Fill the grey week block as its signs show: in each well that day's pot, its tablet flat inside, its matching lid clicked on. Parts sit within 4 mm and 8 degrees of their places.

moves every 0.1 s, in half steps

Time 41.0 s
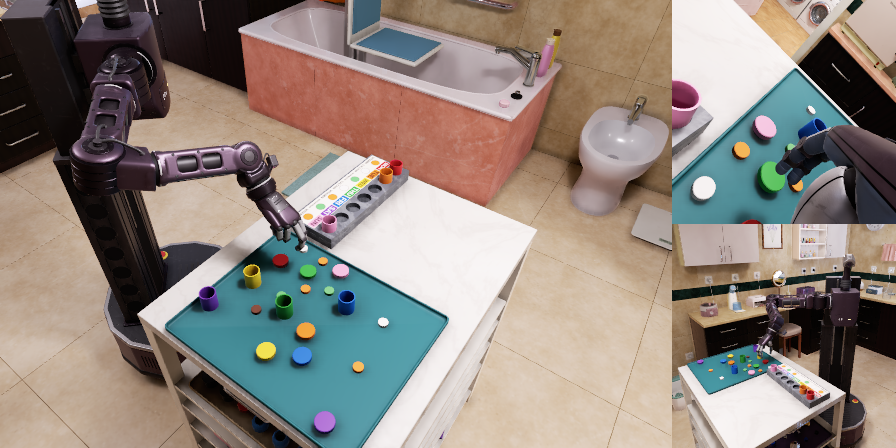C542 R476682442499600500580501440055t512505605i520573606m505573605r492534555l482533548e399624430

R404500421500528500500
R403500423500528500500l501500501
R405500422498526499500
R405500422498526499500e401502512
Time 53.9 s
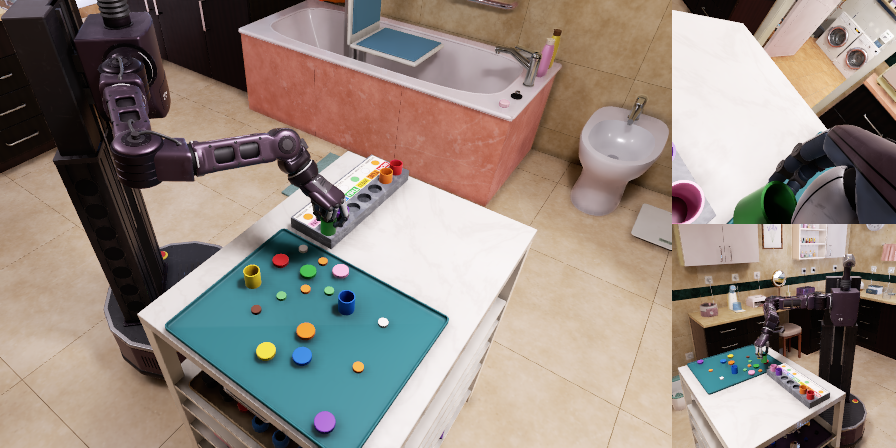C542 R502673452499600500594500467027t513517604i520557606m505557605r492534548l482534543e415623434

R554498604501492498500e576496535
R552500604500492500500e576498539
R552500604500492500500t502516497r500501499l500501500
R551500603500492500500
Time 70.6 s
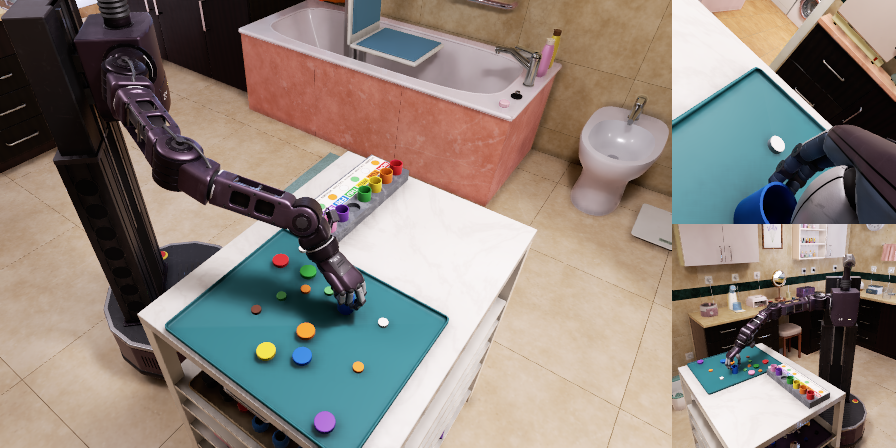C542 R511691410500600500579500439030t512514605i520557606m505557606r492533555l482533550e429631442

R499482502t501508499i499497499m500498499r500500499
R498464504500498500500t501514497i499494498m500495498r500500498l500500498
R498442512500494500500t501517496i499492497m500493497r500500497l501500498
R499428529500490500500e481466485
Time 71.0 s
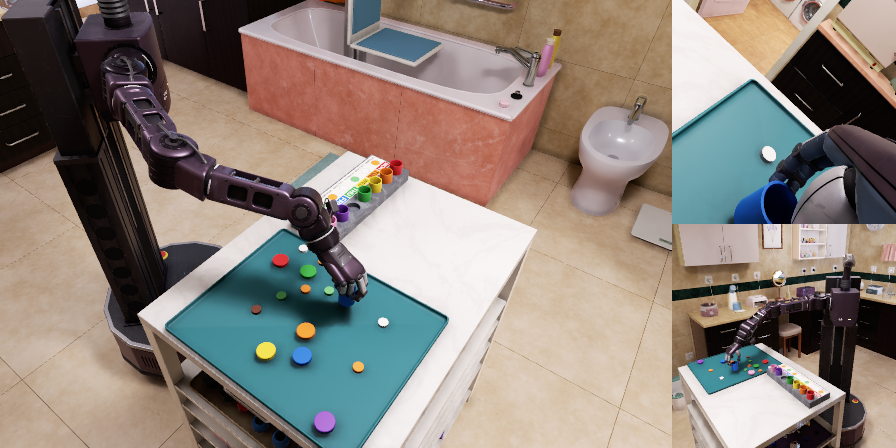C542 R511683411500600500581500441028t513516605i520557605m506557605r492533553l482533548e427628441

R500428556500486500500t501517496i499490497m499491497r500500498l501500498
R504440583500484500500r500500498
R507460605500484500500i498490498r500500498l500500498
R508478612500484500500
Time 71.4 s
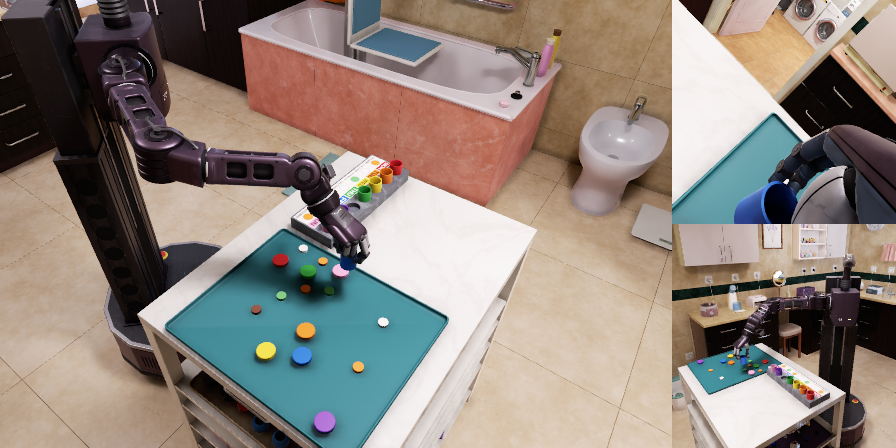C542 R512673427500600499586499450028t513516605i520557605m505556605r492533551l482533546e424623439

R507492614502484501500r500500498l500500498
R507496616502482501500
R507498616502482501500
R507500616500482500500r500501498l500501499
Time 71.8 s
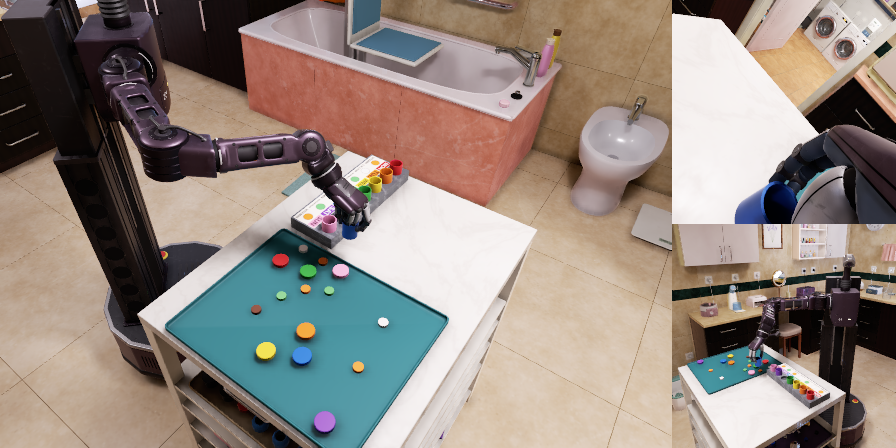C542 R513672449500600500592500460028t513516605i520557606m505556605r492533549l482533544e425623440

R507500616500484500500
R507500616500484500500
R507502616502484501500
R508508612500482500500e543500531
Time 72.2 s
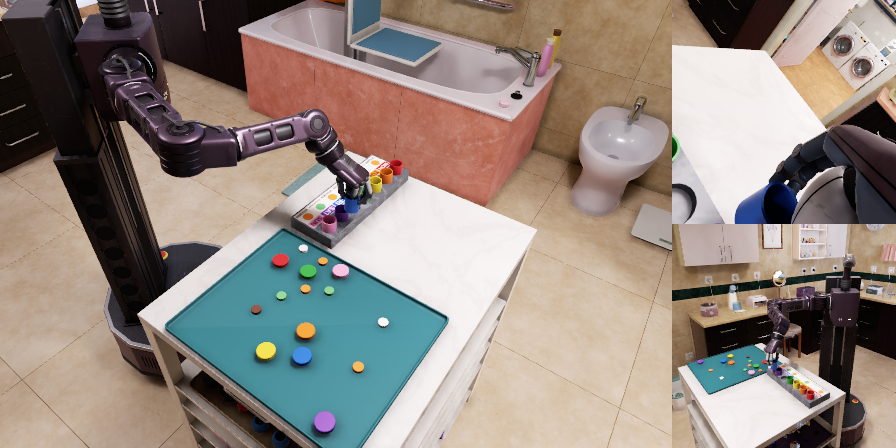C542 R515673472500600500596500470028t513516605i520557606m505556605r492534548l482534544e432624444

R506524593500484500500r500501499l500501499e534500526
R504538567500488500500e527508523
R500542538502492501500
R501536516
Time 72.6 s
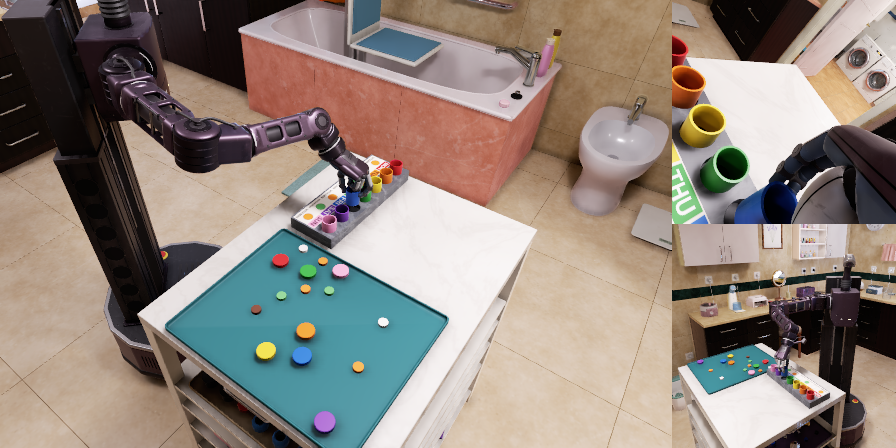C542 R516680484500600500597500478028t513516605i520557606m505556605r492535547l482535543e438625449

R498520504r499501500
R497506501500498500500
hold
hold
hold
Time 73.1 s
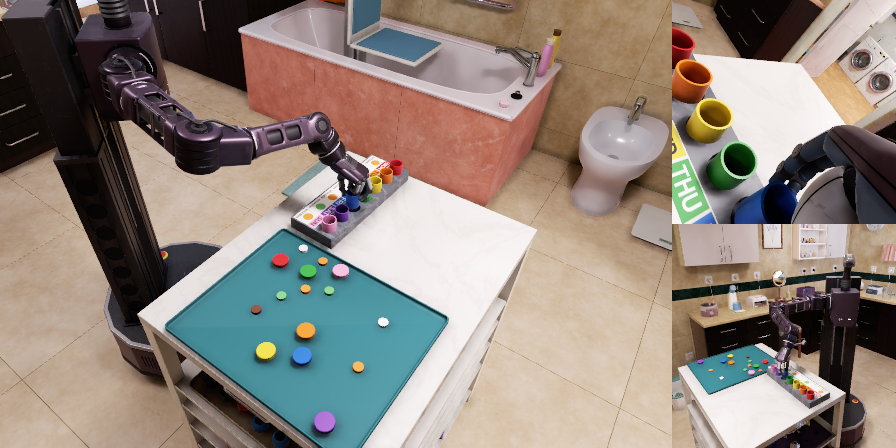C542 R515682484500600500598500479028t513516605i520557606m505556605r491536547l482535543e438626449

R500500500501500498500
R502504501502500496500
R500512500
R499520502
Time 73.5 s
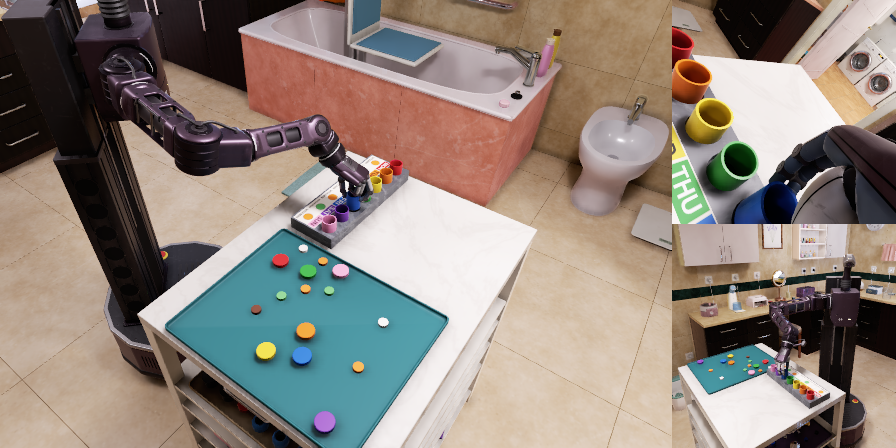C542 R516683483501600501598499479028t513516605i520557606m505556605r491536547l482535543e438627449

R497524501
R499520502
R499510502
R499504502498500499500
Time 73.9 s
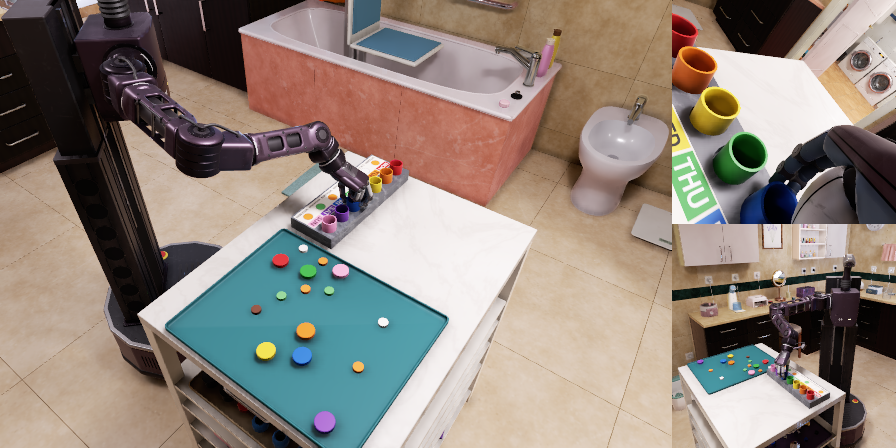C542 R516687483501600501598499479028t513516605i520557606m505556605r491536547l482535543e438628449

hold
hold
R496496503t500513498i499493498m501494498
Rt500504499i500498499m500498499
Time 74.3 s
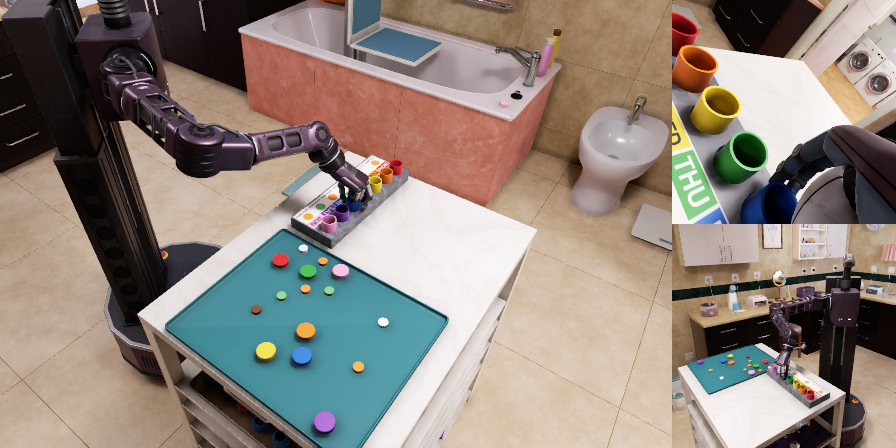C542 R516687483501600500598499479028t512515605i520557605m505556605r491536547l482535543e438628449

R499496502t500499500i500501500m500501500
R499494502t500497500i500503500m499503500
R499478502t500496500i500505500m500505500
R499458502t500487500i500517500m500516500r500500503l501498502
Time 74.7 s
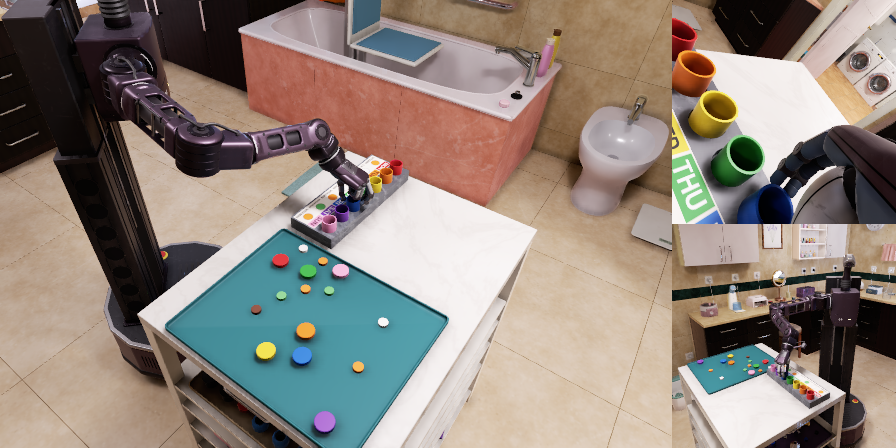C542 R516684484501600500598499479037t512511605i520561605m505561605r491536547l482535543e438628449

R497444501t500492500i500514500m500514500r500499503l500499502
R497444501t500496500m500509500r500499506l500498505
R497462501l500499503
hold
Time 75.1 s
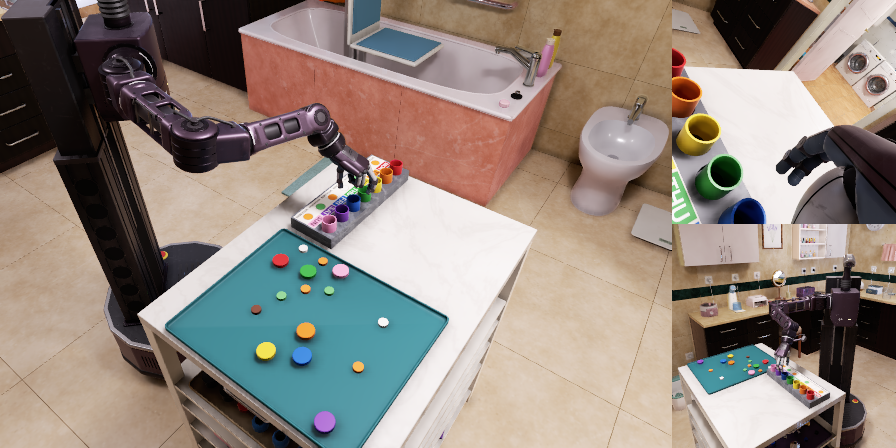C542 R516676483501600500598499479055t512505605i520574605m505573605r491534553l482533547e437625448

Rr500500502l501500501
Rl501499502
Rl500500501
Rr500500501l500500501
Rr500499501l500500501
R501500503
hold
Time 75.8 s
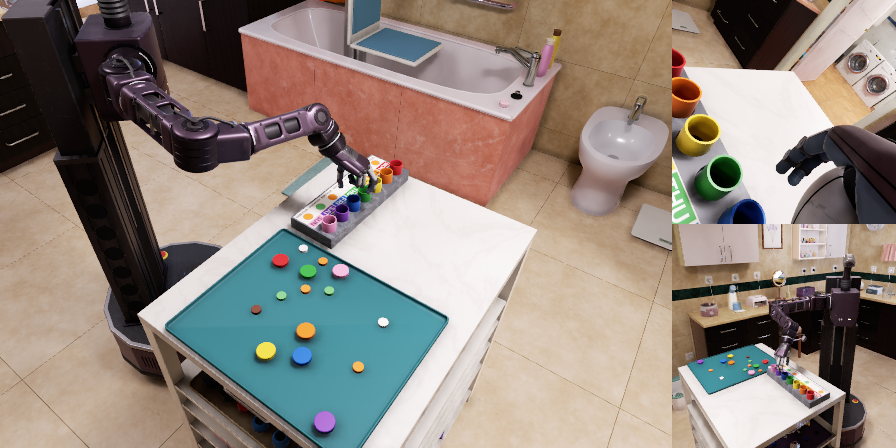C542 R516676483501600500598499479055t512505605i520574605m505573605r491534556l482532550e437625448

hold
hold
R496498503
Rt501499500i499502500m500496499
Rt501494500i497507500m499484492
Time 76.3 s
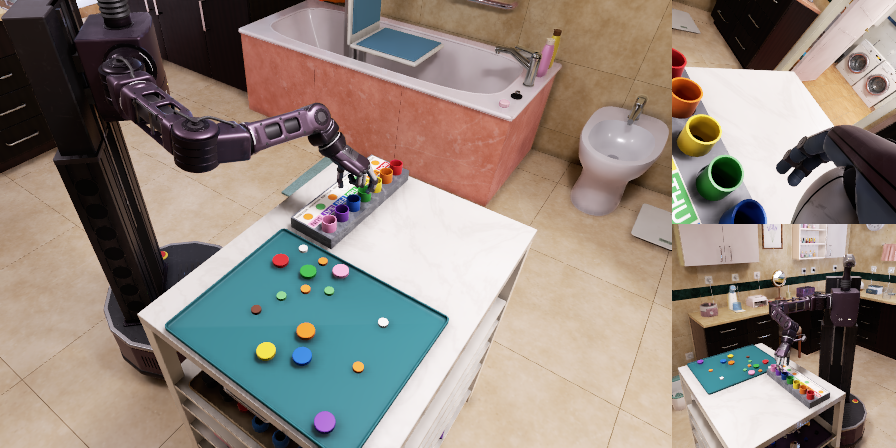C542 R516676484501600500598499479055t513504605i519575606m505570605r491533556l482532550e437625449

Rt500489499i494512499m500468475
Rt500487498i494512498m501470463
Rt500490498i496508498m502483468
Rt500494499
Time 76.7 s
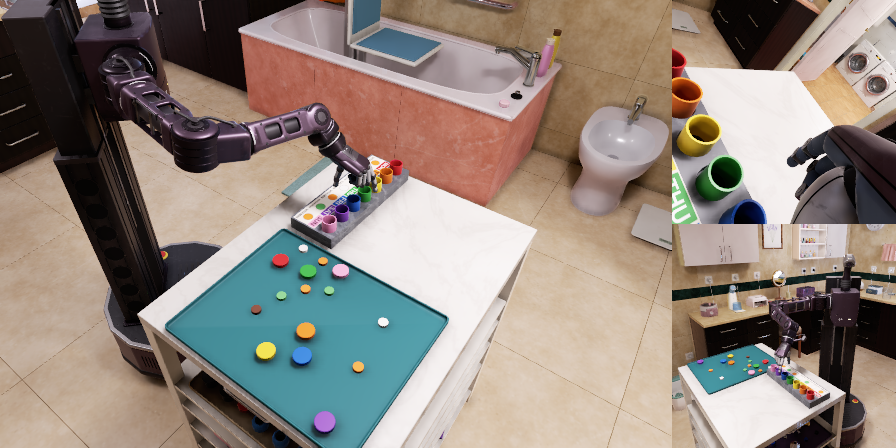C542 R516676484501600500598499479059t513491603i513588604m505537566r491533556l482532550e437625449

Rm500499493
R499498502
Rm500500499
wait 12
R496498498t500502501i499499501
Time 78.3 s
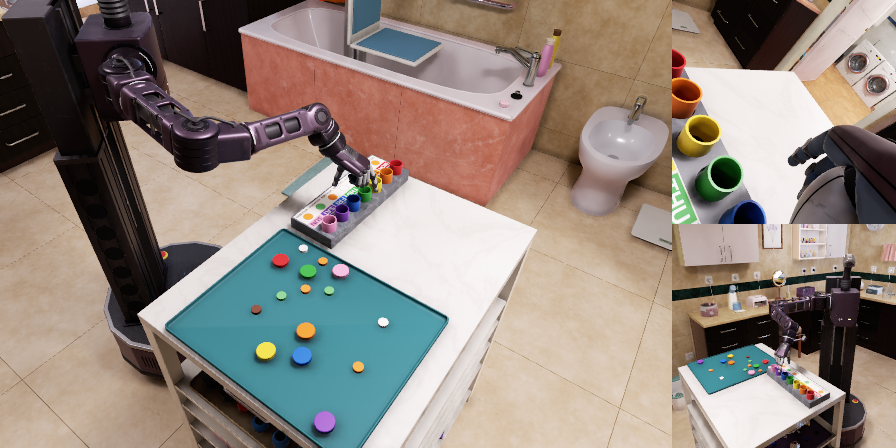C542 R516676484501600500598499479061t512489603i513589604m505537562r491533556l482532550e437625449

R492500489t500510500i499490498
R484502474500498500500t501514496i500482490
R476506454t501512494i501484487
R468506436500498500500i501490490
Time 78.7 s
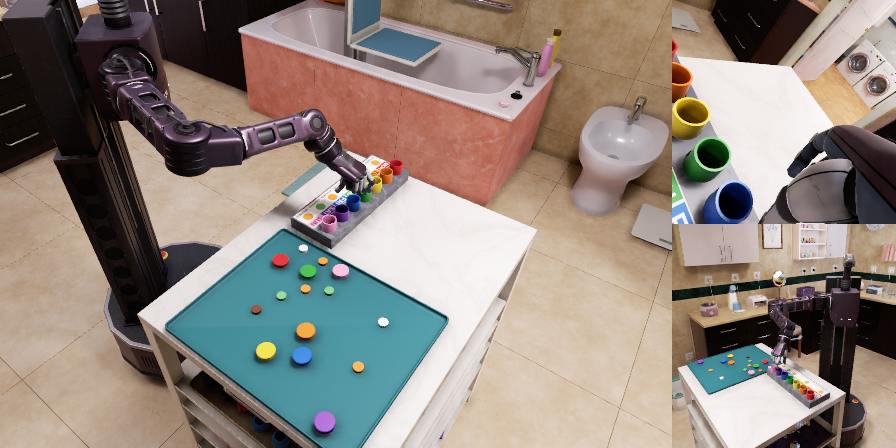C542 R513677477501600500598499480033t515507603i513570593m505537562r491533556l482532550e434625445

R460508421500496500500i501491496
R455510414499494502500t499497490i500497499
R455512409499494502500t499503488i500496500
R455514409t500509491
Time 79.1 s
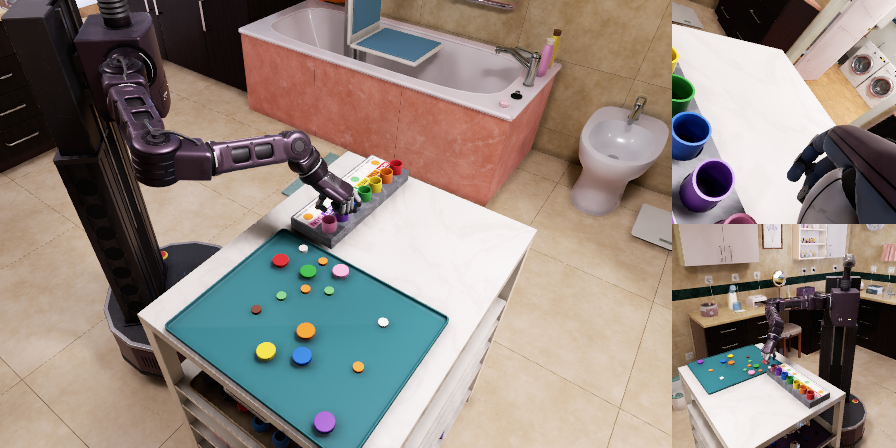C542 R505679460501600500599499483029t513508594i513564592m505537562r491533556l482532550e422625438

R456522410500496500500t500510494
R460534416499496502500t499499500i500497499
R469546437499494502500t500501499i501494498m500500498r500501498l501501499
R478554459t501502500i500499500m499500500r500501500l501501500
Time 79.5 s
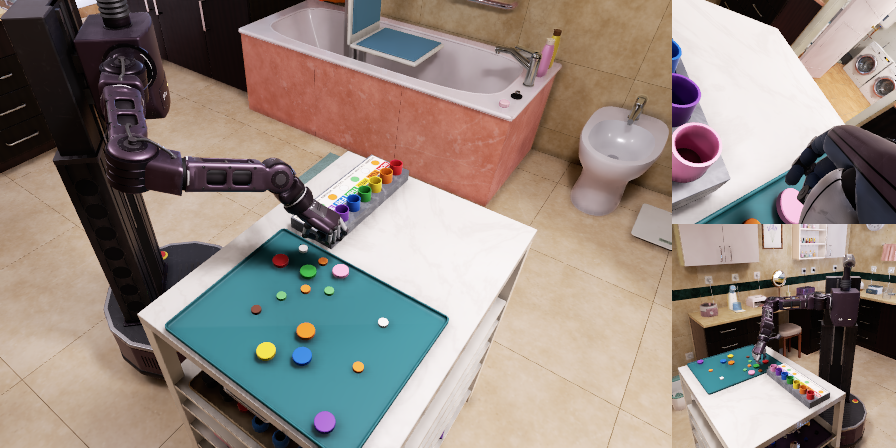C542 R498686445500600500599500486022t513513591i514559590m505537561r491534555l482533549e412625433

R490548481t501505498i500498500m500500499r500500499
R495536493t500503499i499503501m500500501r500500501l500500501
R499520502
hold
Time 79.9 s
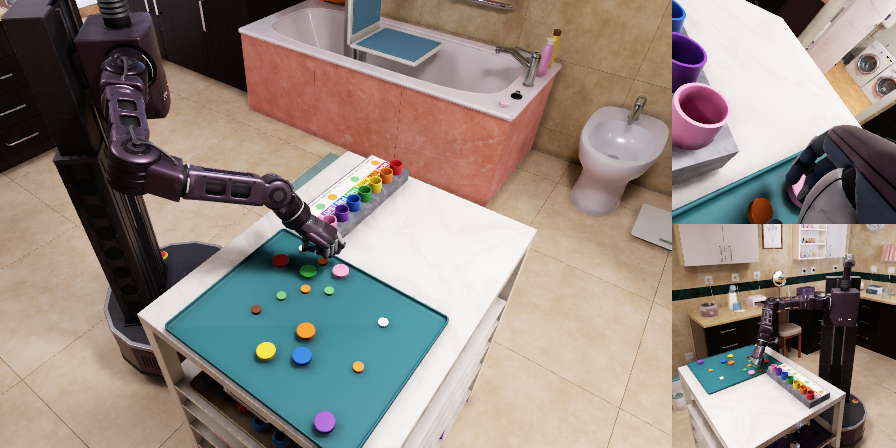C542 R497693443500600500599500487019t513517590i514561591m505537562r491534556l482533550e412626433

R500500504500498500500i500501500
R499498502
hold
hold
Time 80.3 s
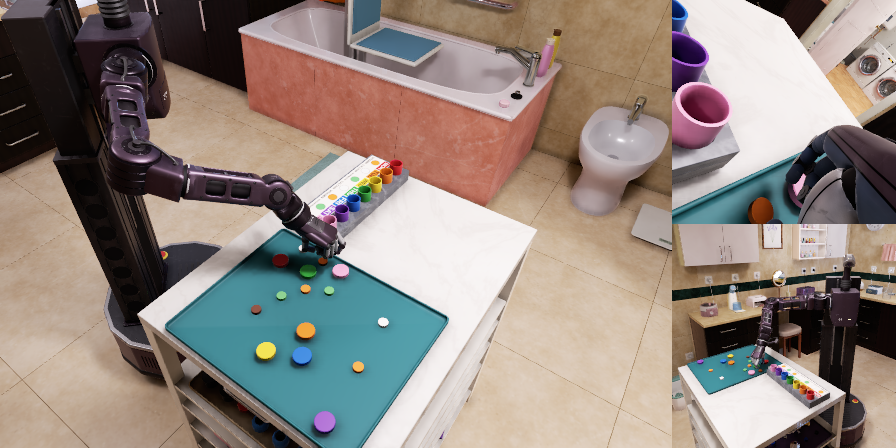C542 R497693443500600500599500487019t513517590i514562591m505537562r491534556l482533550e412626433

R499518502
R501534503
R501540503
R499530502
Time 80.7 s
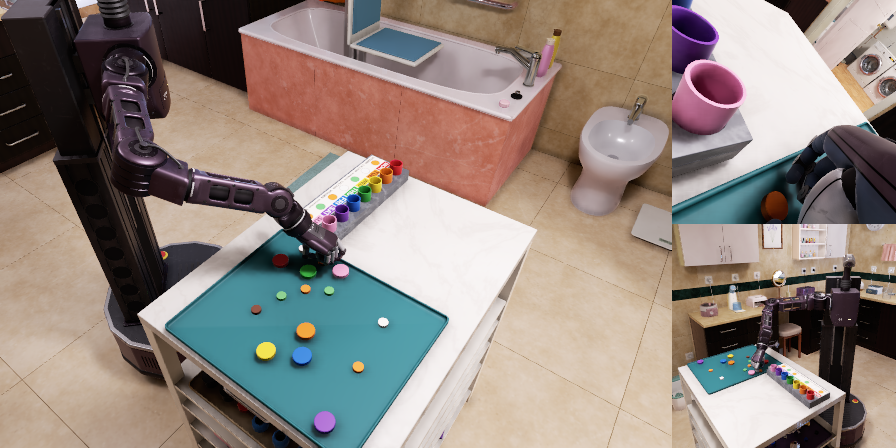C542 R498699443500600500599501487019t513517590i514562591m505537562r491534556l482533550e413628434

R499516502
hold
R499500502
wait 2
Rt501504500i500495500
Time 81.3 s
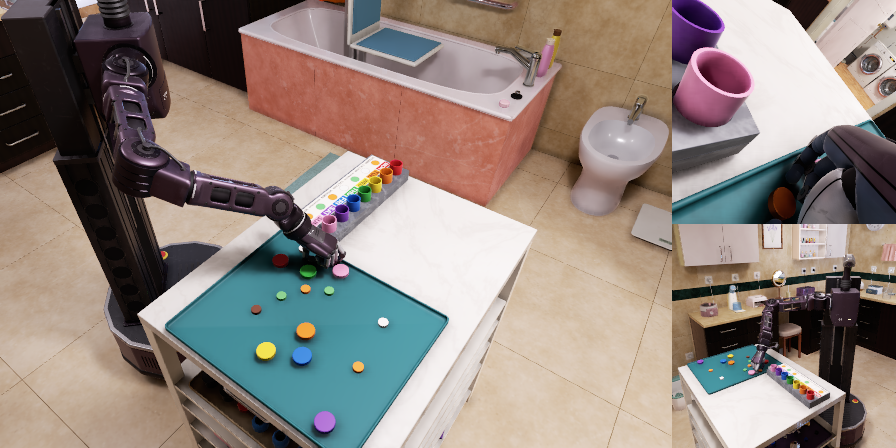C542 R498700443500600500599500487019t513517590i514561591m505537562r491534556l482533550e414628434

hold
Rt501504500i501495500
Ri501495500
Rt500502500i500495500
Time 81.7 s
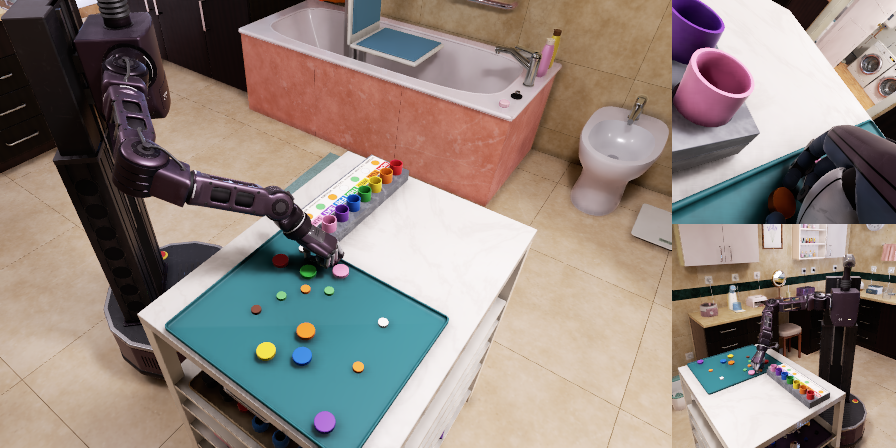C542 R498700443500600500599500487011t514522590i515555592m505537562r491534556l482533550e414628434

Rt500498500i500495500
Rt500497500i501495500
Rt500501500i500499499
Rt500504500i500499499m500500498r500500498l500500499
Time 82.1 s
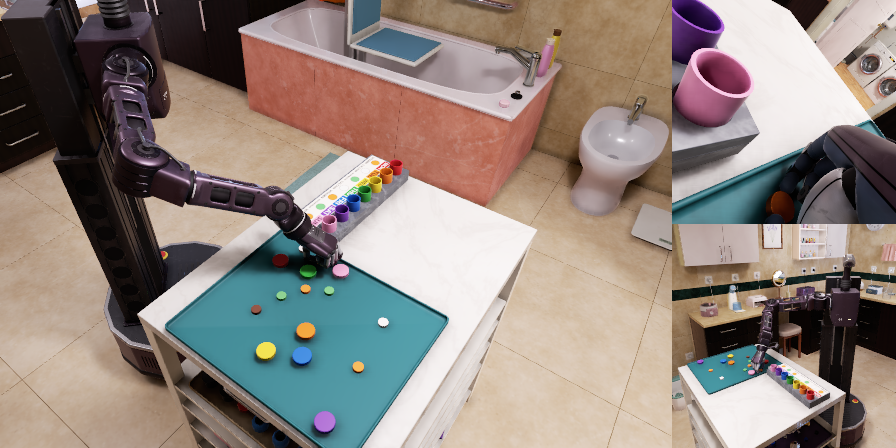C542 R498700443500600500599500487010t514521590i515551591m505537562r491534556l482533550e414628434

Rm500500497l500500498
R499490502i500497499r500500497
R499474502498502499500m500500497l501500498
R501452507498504499500r500500498
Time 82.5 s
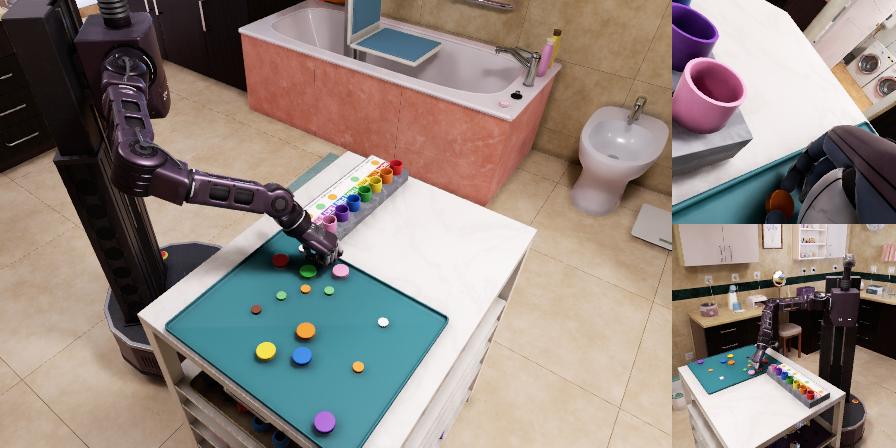C542 R498697443500600500599500487009t514523591i515552592m505537558r492534553l482533548e413628434

R504432518500508500500l500501498
R514424539500512500500
R527430566500514500500
R540448588500516500500e553492520
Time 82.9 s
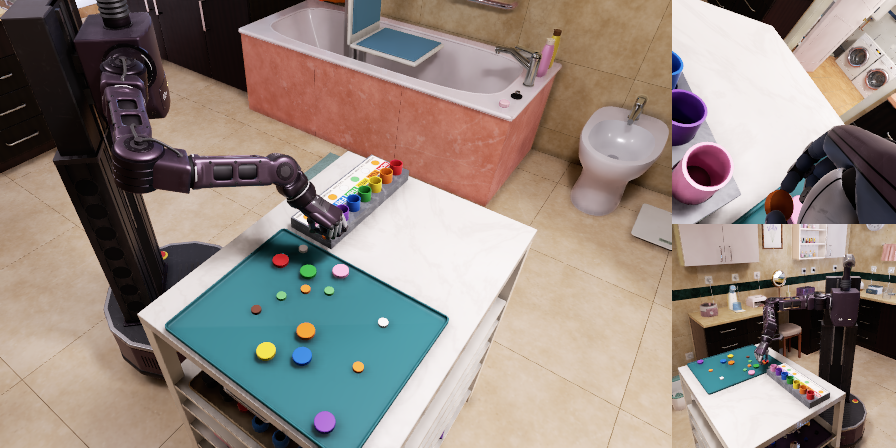C542 R501683452500600500598500479009t514523591i515552592m505537558r492534552l482534546e414626434

R548468603500516500500e571494532
R550484609500516500500
R549494611500516500500
R544500602500516500500
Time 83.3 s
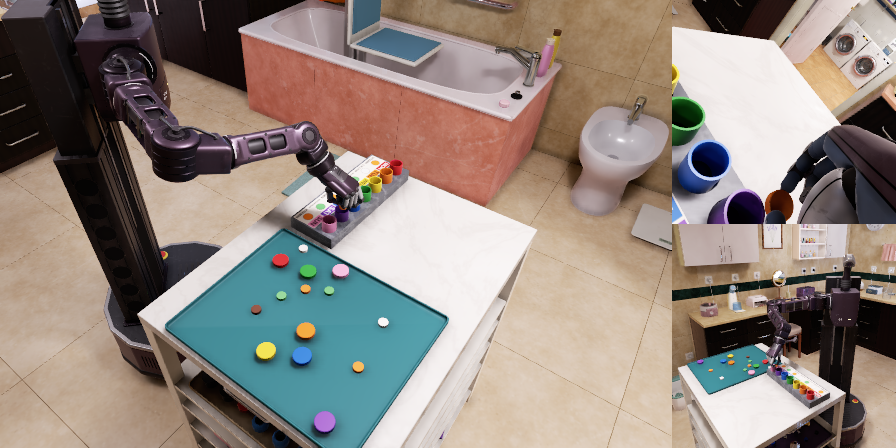C542 R511681472500600500595500468009t514523591i515552592m505537558r492534552l482534546e429625442

R537508589500514500500
R527516566500510500500
R515524537
R504522513499502497500
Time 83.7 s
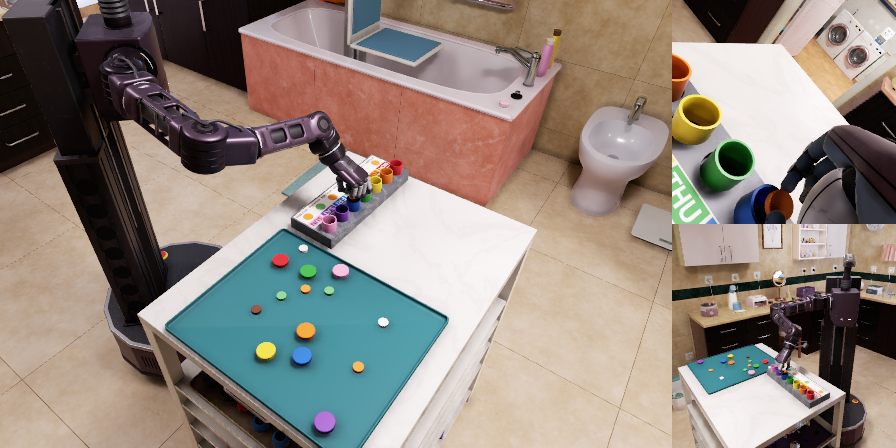C542 R515684483500600500593500462009t514523591i515552592m505537558r492534552l482534546e440628451

R499512502
hold
R496500503500500500500
hold
hold
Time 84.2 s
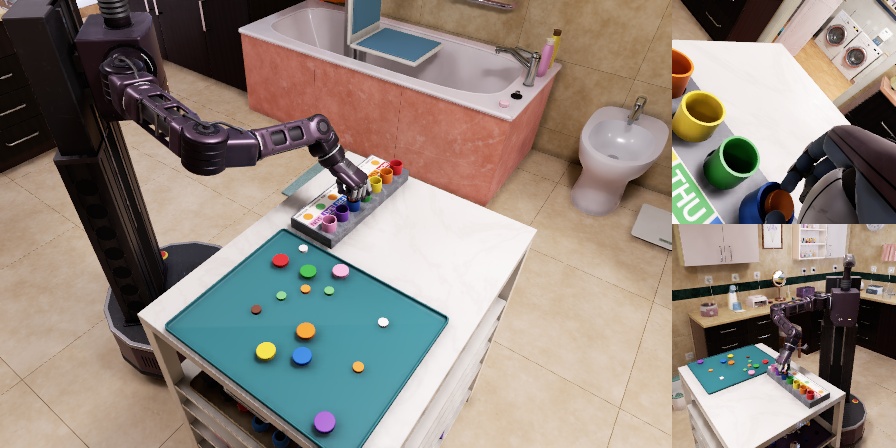C542 R515685484501600500592499462009t514523591i515552592m505537558r492534552l482534546e440628451

R501498498
R502498496
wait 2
R499498502
hold
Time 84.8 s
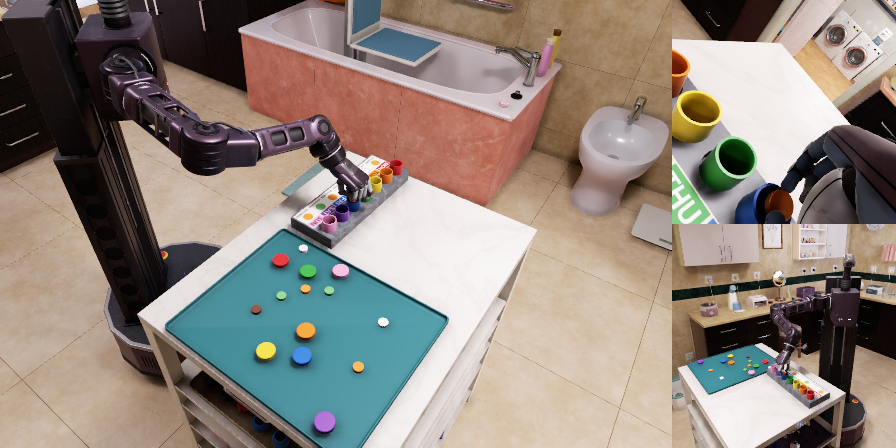C542 R516685483501600500593499462009t514523591i515552592m505537558r492534552l482534546e440628451

hold
Ri500499500
R499496502t499500500i500499500
Rt500498500i500502500
R499494502t500495501i500504499
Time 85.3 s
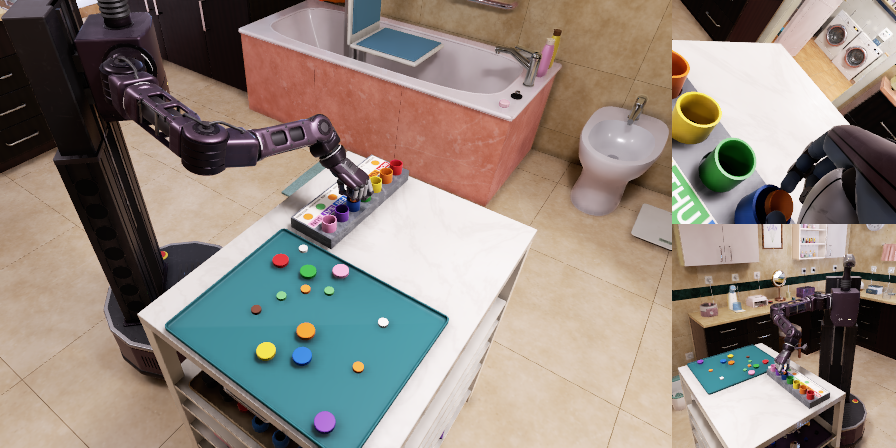C542 R516685483501600500593499462009t514522591i515552592m505537558r492534552l482534546e440628451

R497478501t500492501i499510500m500500501r500500501l500500501
R499458497t500496499i499508500m500500503r500500502
R514442478m500500504l500500501
R526442457r500500502l500500501
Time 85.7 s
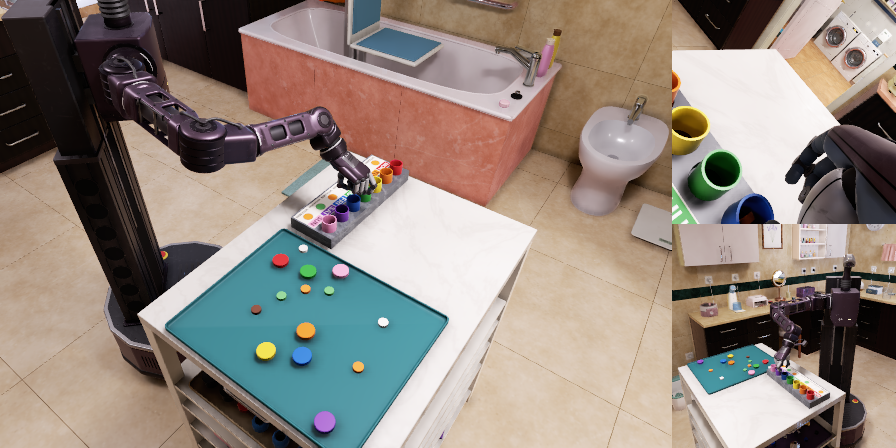C542 R517679482501600500593499462020t514516591i514562592m505537560r492534553l481534547e440626451

R533460445m500500502r500500502l500500501
R531482449l500500501
R520494465l500500501
Rl501499502
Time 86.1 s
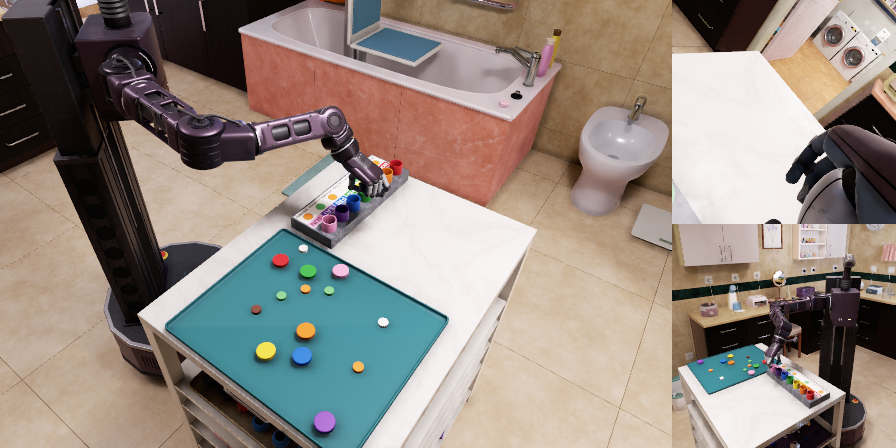C542 R523674472500600500593500462020t514517590i514562592m505537562r492534555l481534548e440624451

hold
hold
R497506514t499496500i499506500
R495510527t499488506i499515509
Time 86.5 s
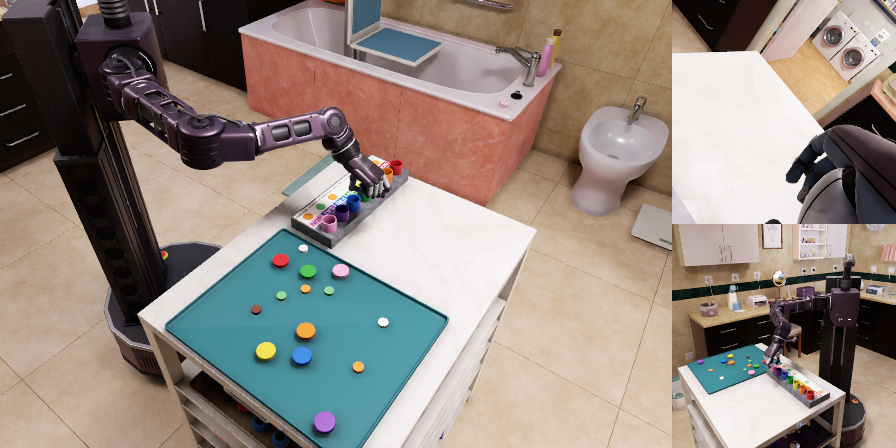C542 R523674472501600500593499462021t514516590i514563592m505537562r492534555l482533550e440624451

R495514536t499485512i499517513
R496514534t501486512
R497518528t499492507i500504504
R498522521
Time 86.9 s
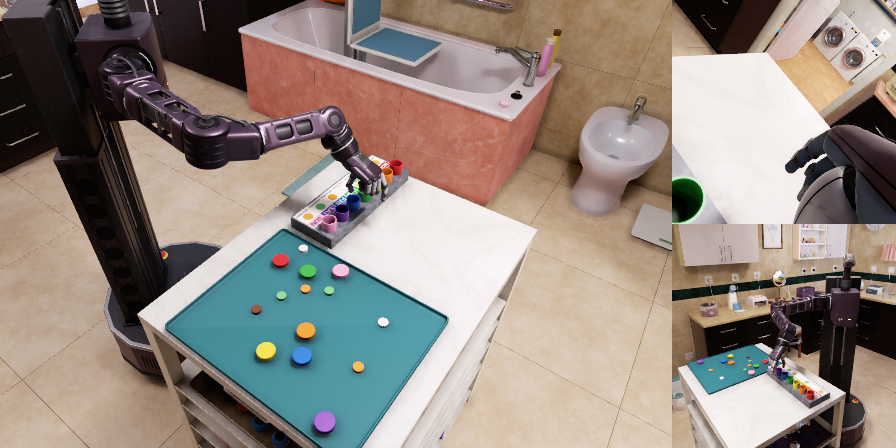C542 R523677478501600500593499462047t513499603i512581605m505537562r492534555l482533550e442626453

R502526514t499499500
R505528507t500499500
R506530501
R505530498
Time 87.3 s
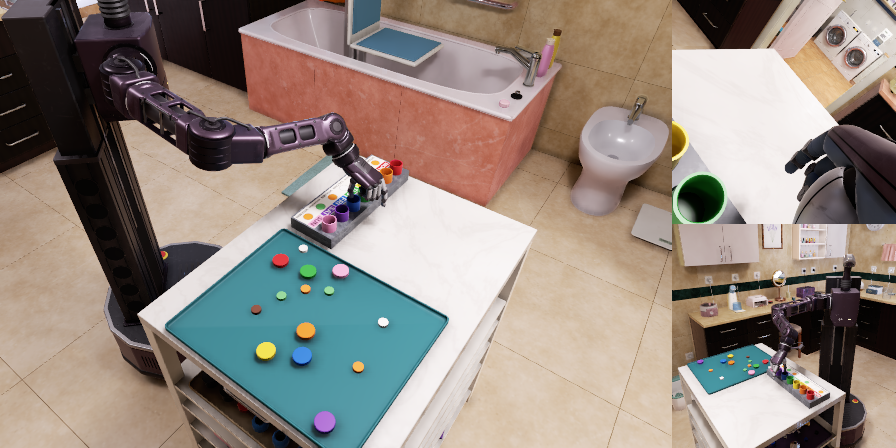C542 R524683480500600500593499462048t513498604i512581605m505537562r492534555l482533550e443628455

R504524497
R503518499
R504510500
R505504503
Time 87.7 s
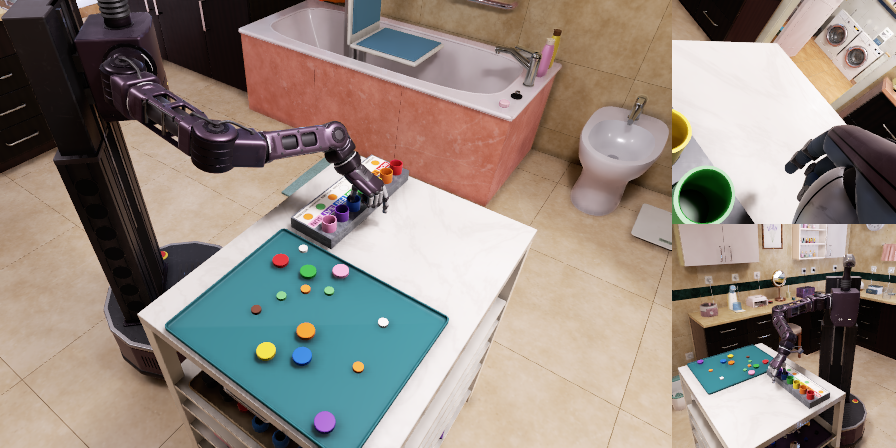C542 R525687479501600500593499462048t512497604i512581605m505537562r492534555l482533550e444630456

R506500505
R506500510
R506500510
R504502509t501502500
